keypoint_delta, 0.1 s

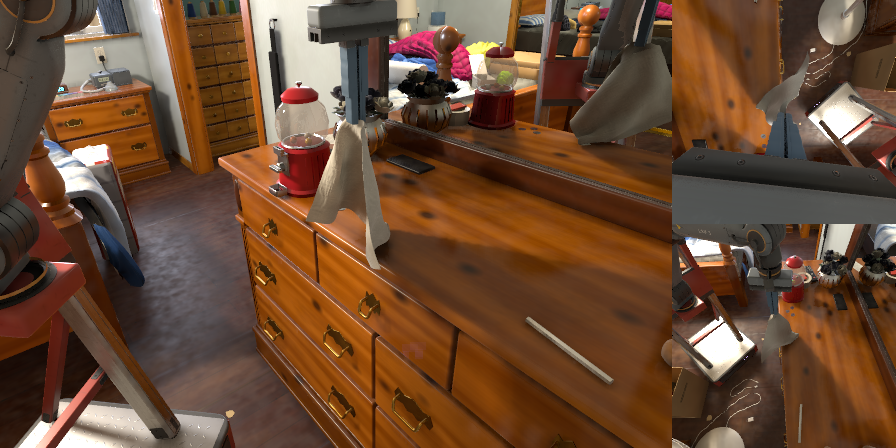R 23 203 720, 1 100 1, -89 1 -46, 2. Camera 1328, -2 49 87, 100 4 0

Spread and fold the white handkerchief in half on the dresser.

R475467473494500498504500500
